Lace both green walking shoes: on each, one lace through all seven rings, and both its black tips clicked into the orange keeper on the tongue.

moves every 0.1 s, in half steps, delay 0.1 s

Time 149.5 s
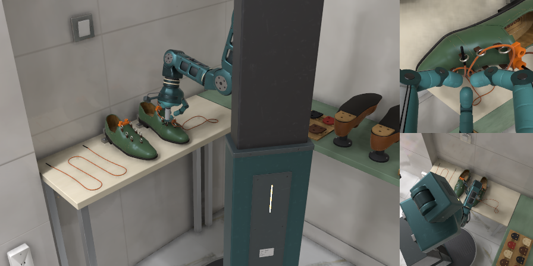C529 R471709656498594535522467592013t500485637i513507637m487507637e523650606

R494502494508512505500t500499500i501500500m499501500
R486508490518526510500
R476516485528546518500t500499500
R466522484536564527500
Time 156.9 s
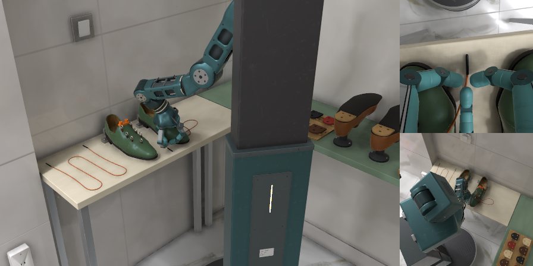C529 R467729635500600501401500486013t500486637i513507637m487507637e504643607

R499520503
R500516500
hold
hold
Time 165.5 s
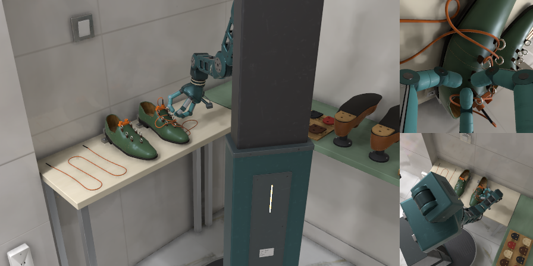C529 R471716672435568466445427460016t500484636i514508637m486508636e524643626

R496502493t500503500i497498500m503499500
Rt500505501i495497500m504498501
hold
Rt500504500i495497500m504498500
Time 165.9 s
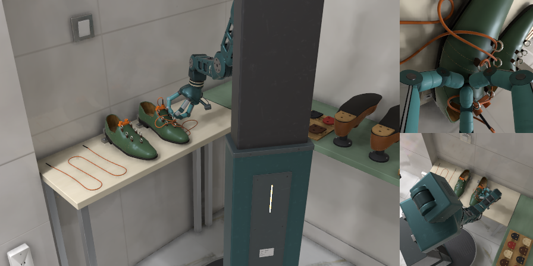C529 R470716670436568466444427460009t500488637i511506637m488507637e523643626

Rt500505500i495497500m505497500
Rt500505500i495497500
R501502502501500497500t500505500i500500499m501500499
R506506506507500488500t500506499
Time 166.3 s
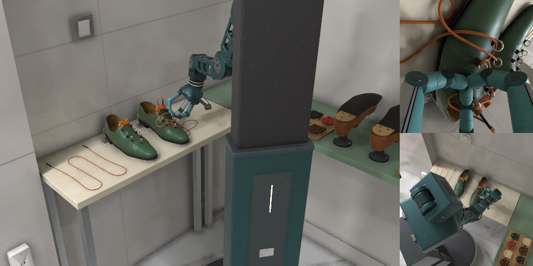C529 R470716671436568466444427460002t500493637i508505639m490506639e523643626

R511508514513502480500t500506499
R514510517516502473500t500503496i492496495m507496495
R514508517515502476500t500504496i490494494m509495495
R509504511511502484500t500504495i490494493m509495494
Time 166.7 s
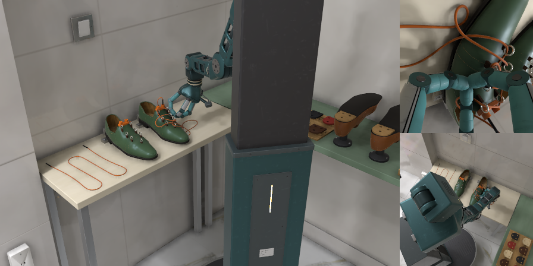C529 R473719673446580472434440455000t500495637i508505637m492505637e522643625

R505502504t500506496i491495494
Ri490494493m508495494
Rt500507495i490494492m509495493
Rt500505497i493496495m506497496
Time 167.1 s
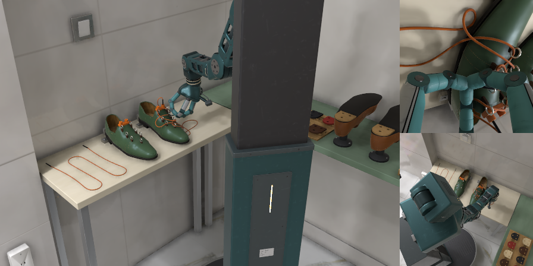C529 R474719674450583476431445453000t500495637i507504637m493504636e521644624

R500492500494502502500t500503497i494497495m504498496
R502476499482508505500t500497498i500500497m500500498
R494464499473514506500t500490500i506503499m495503500
R481466496469520508500t500489501i508504500m493504501
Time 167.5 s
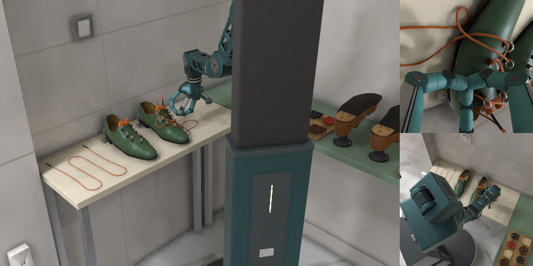C529 R474716674447580471431440460001t500492636i508505636m492505635e521643626

R477478498476518506500t500492501
R486490497t500497500
R496496498497502502500i501500500
Rt500501500
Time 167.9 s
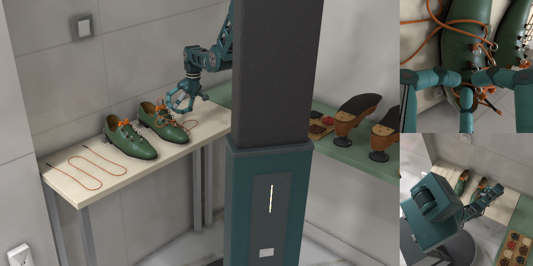C529 R470712674442574466430433476017t500483637i515508637m486508637e520639632

Rm501500500
R503504501503494505500
R504508502509486513500
R508514502520474530500
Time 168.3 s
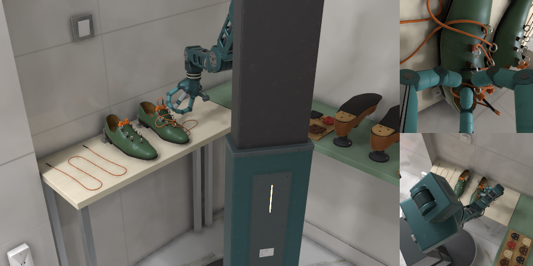C529 R471712673440573466432432473017t500484637i515508637m486508637e520640631

R514518503533464548500
R512522500540464550500
R503522493537474543500
R491518489526484529500
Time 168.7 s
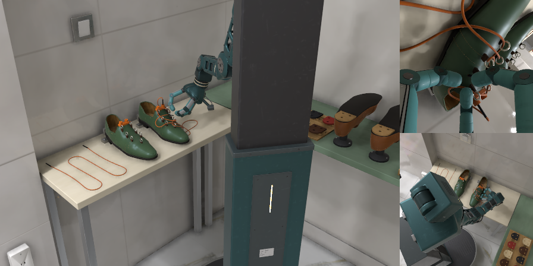C529 R472715674428560465464425445016t500484637i515508637m486508637e527644627

R484512486
R485504491
R491502494
Rt500505500i495497500m504498500
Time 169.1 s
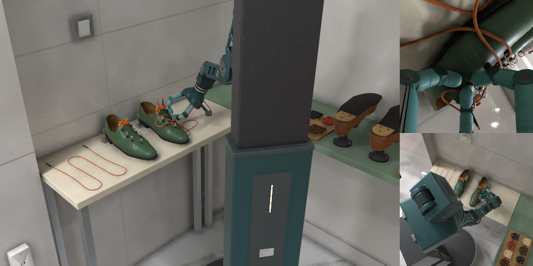C529 R469717672425557466473427437016t500484637i515508637m487508636e528645623

R501502497500500500500
Rt500505500i495497500m504498500
R499502498500500500500t500505500i495497500m505497500
Rt500505500i495497500
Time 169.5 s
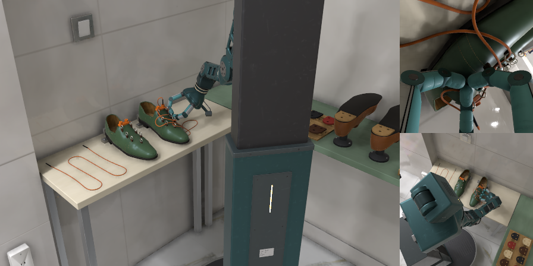C529 R470717671425556466474427437006t500489637i509505637m490506637e528646623

Rt500505500i495497500m505497500
R504504502502502496500t500503498i496497497m504497497
R508508509508504490500t500505497i493496495m507496495
R511512514513508487500t500505496
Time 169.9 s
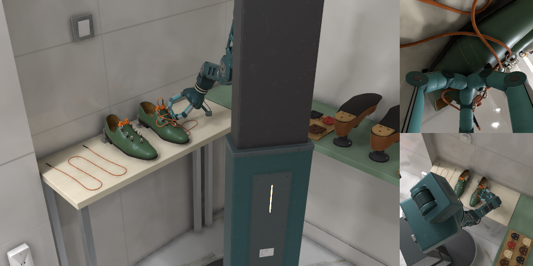C529 R470718672425558468472428437000t500493637i507504638m492505638e528646623

R512512518514508484500
R511510514511506488500
R507504510506504494500
hold
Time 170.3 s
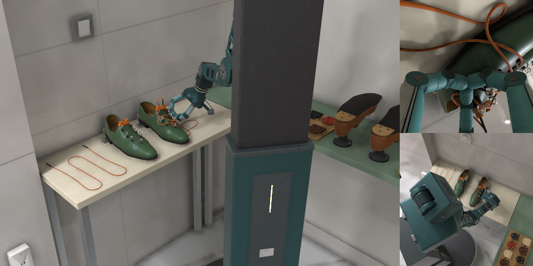C529 R472720675429567476463436432000t500493637i507504638m492505638e528647620

hold
hold
R508506509500502496500
R522514519499504491500
R539516527496510483500
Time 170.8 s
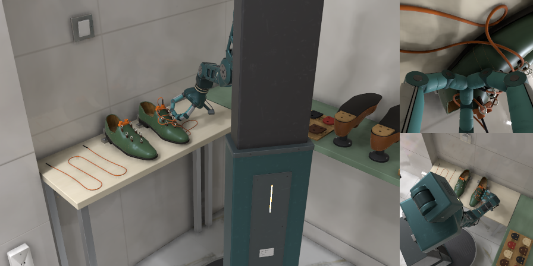C529 R473721676430568477461437433000t500493637i507504638m492505638e528647620

R549516528496514476500
R556512528496518472500
R558510524495518470500
R559508521496518472500
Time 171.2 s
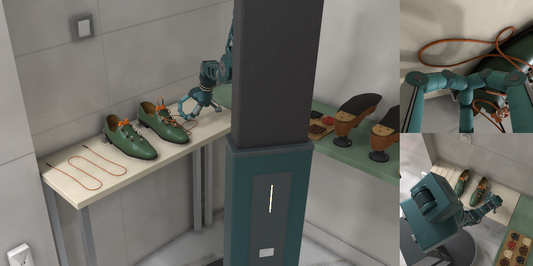C529 R482724682439577481446442439000t500493637i507504638m492505638e528645624

R560508519497518473500
R560508516498518475500
R562506515498516475500
R562504515499514477500
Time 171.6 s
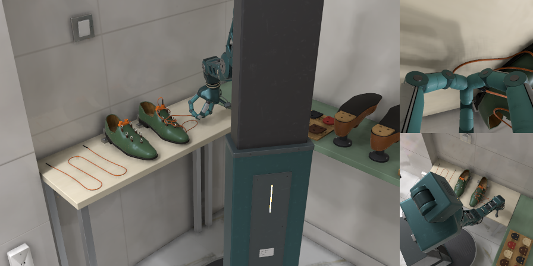C529 R495726686452587486429452448000t500493637i507504638m492505638e529644626

R564504514500514478500
R563504512500512481500
R563504509500512481500
R563502509499510484500
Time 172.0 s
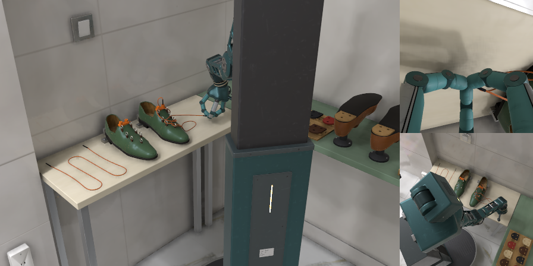C529 R509727689464593490418464456000t500493637i507504638m492505638e530644627

R563502509499510484500
R563500509500508486500
R565498508500508486500
R565498505500506488500
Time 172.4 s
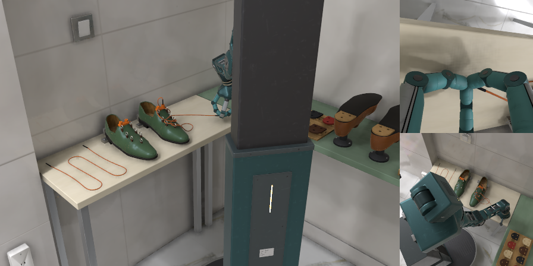C529 R522728691474596492411473462000t500493637i507504638m492505638e532644628

R562496503500506488500
R550494496501506487500
R532494491502504489500
R493506485503504491500
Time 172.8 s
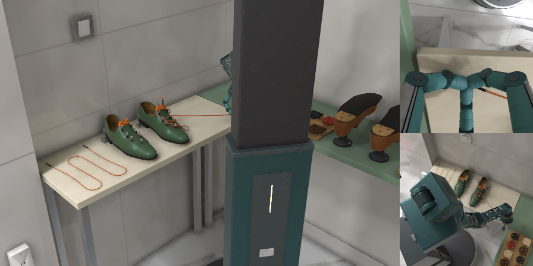C529 R535727691482598493408481466000t500493637i507504638m492505638e535644628

R463518483503504493500
R458526487
R470526491t500503498i495497496m505497496
R486516497t500501499i498499499m502499499
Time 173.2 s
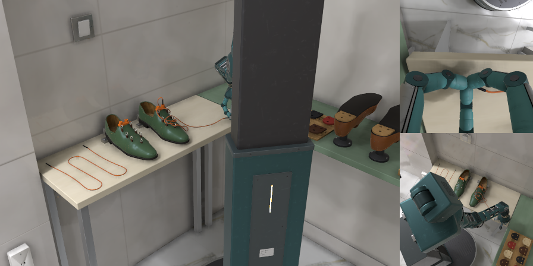C529 R531730689487599495406486468000t500493637i507504638m492505638e533645626

Rt500499500i501500500m499500500
R500500500t500499500i501501500m499501500
Rt500498500i502501500m498501500
Rt500494499i505503499m495503499
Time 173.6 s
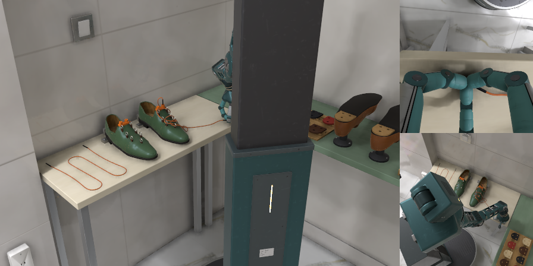C529 R529732688487599495406486468002t500492637i508505638m491505638e532644627

Rt500494500m496502499
Rt500495500i503502499
Rt500498500
hold
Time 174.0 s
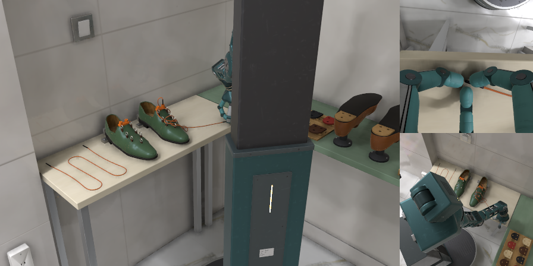C529 R529732688487599495406486468013t500486637i513507637m487507637e532644627

hold
hold
R497484499502494499500
R494472499502480499500
